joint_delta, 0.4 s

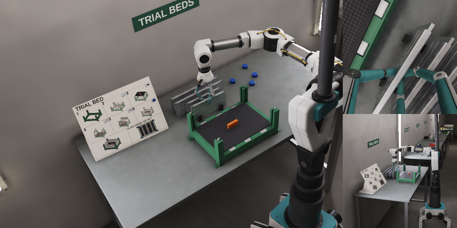R joints 99 11 -92 67 -85 91 -115, 600 66 92, 0 0 -100, 99 -17 0, 1, tips 0 -10 196, 3 4 196, -4 4 196. Torso joints 307. Base. Camera -549 1071 1368, 63 -42 -66, -65 -75 -14

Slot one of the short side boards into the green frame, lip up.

R556497528484534557545543t500530487i467479480m532479480 B500500500
